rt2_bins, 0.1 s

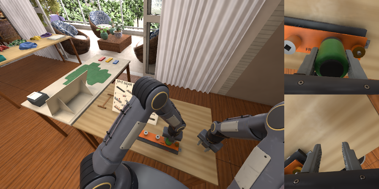R 402 -240 900, 0 0 -100, -57 -82 0, 37. L 384 -43 872, -1 0 -100, 6 -100 0, 47. Base. Camera 50 27 1596, 66 25 -71, 35 -94 0

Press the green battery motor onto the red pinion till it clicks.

0 128 128 128 128 128 128 170 128 128 127 128 128 128 169 128 128 128
